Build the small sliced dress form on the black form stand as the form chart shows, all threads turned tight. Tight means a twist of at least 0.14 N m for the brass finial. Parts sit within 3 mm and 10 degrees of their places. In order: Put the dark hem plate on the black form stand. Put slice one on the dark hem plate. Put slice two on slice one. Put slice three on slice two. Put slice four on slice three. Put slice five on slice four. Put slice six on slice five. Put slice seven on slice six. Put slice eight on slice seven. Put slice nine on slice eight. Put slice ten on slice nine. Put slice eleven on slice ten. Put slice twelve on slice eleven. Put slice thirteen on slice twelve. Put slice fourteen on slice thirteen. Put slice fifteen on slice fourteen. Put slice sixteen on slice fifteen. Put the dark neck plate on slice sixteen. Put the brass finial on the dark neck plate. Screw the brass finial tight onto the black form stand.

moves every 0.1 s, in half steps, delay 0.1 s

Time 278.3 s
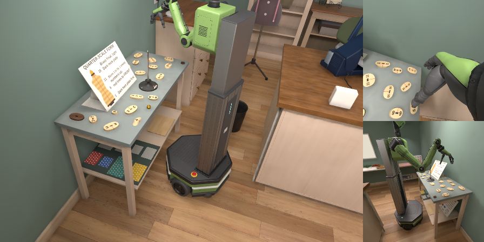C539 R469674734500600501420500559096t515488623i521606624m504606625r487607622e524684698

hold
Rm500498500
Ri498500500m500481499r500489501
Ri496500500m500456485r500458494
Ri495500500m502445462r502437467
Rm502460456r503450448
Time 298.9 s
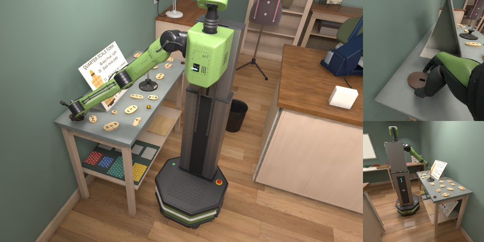C539 R363753558452586516532500595035t517513624i516581625m506544568r490541560e437686559

Rt498512499m500500497r500501497
hold
R500496500m500501497r500501498
R501478498504500500500
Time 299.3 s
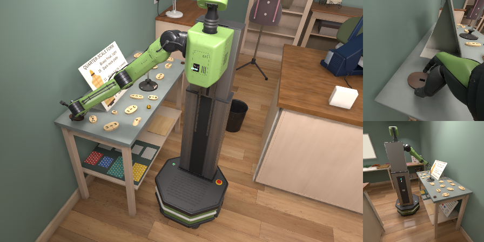C539 R363752558452586516532500595034t516513625i515581625m506544565r490542557e437686559

R501458498509498499500
R509450493511488498500t501512499i501488499
R517454489512478496500
R523464485511472494500
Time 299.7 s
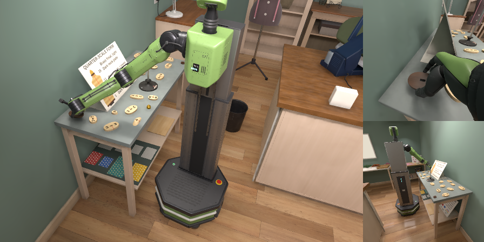C539 R365744557452586518524493597035t515513625i515581625m506545563r490543556e438686565

R525472484509468493500
R531476482509468493500
R533474481509468493500
R534472479509466493500
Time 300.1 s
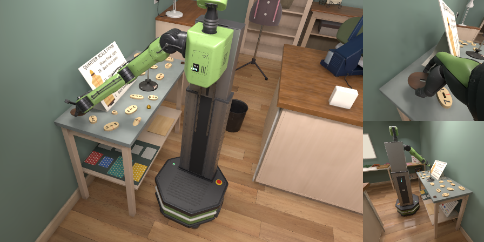C539 R370738553453587514501485599035t515513625i515581625m506545563r490543556e440686575

R536472480507466494500
R537470478507468494500t502513499
R537466476508468495500
R540460475508466495500
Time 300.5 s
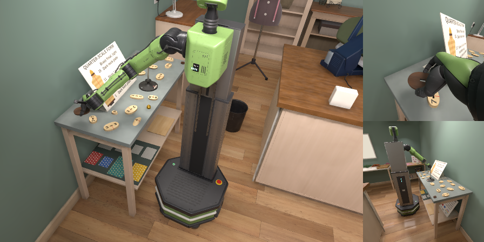C539 R378732548454588507477480595035t516513625i515581625m506545563r490543556e441684584

R541458473508468497500
R532462478505474498500
R522472483503482499500
R510486491502490501500
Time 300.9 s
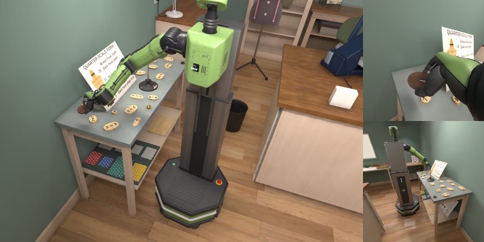C539 R385724543454589502459477588035t516513625i515581625m506545563r490543556e440680589

R504496495
hold
hold
R500498500500500500500
R500490500e500490500
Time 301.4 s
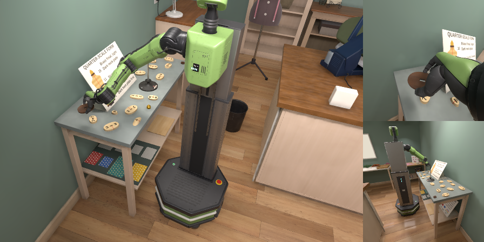C539 R385723543454589501457477587035t516513625i515581625m506545563r490543556e440680590

R500476500e500476500
R500458500e498462499
R500446500e498452499
R500442500e496450499
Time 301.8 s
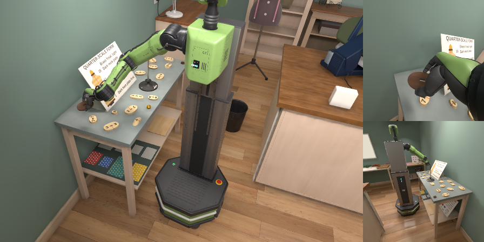C539 R385716543454589502458476587035t516513625i515581625m506545563r490543556e440673590

R500446500e498452499
R499452502e500454500
R499452502e500454500
R501450503e500452500
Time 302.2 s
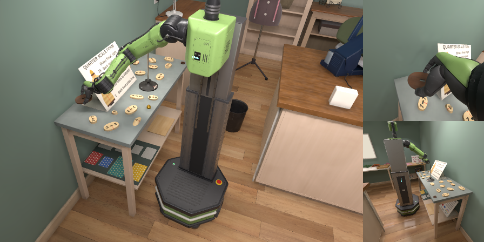C539 R385705543454589502458476587035t516513625i515581625m506545563r490543556e440663589

R502454501e500454500
R500466500e504460501
R500484500e504476500
hold
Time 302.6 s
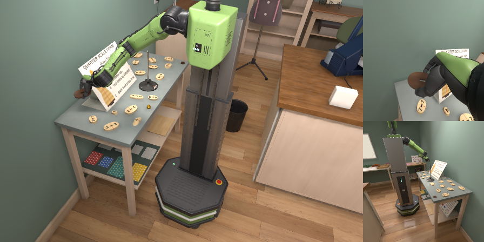C539 R385698543454589501457477587035t516513625i515581625m506545563r490543556e440655590

hold
R500498500
hold
hold
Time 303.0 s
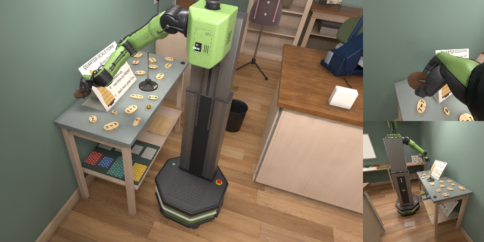C539 R385698543454589501457477587035t516513625i515581625m506545563r490543556e440655590

B500500508
B500500523
R501500498 B500500538
B500500539
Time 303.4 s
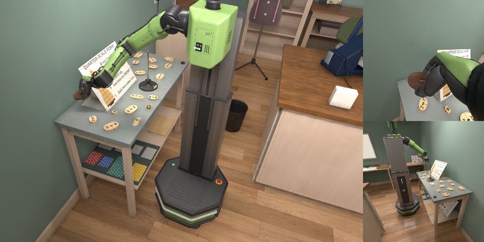C539 R386698534454589499453477585035t516513625i515581625m506545563r490543556e439655584

R501498496 B500500526
B498500509
R500500504 B492500499
B483500498
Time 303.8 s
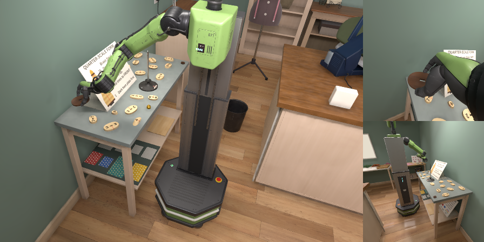C539 R388698527454589497449476583035t516513625i515581625m506545563r490543556e438655580

B474500499
B465500499
B458500499
B451500500
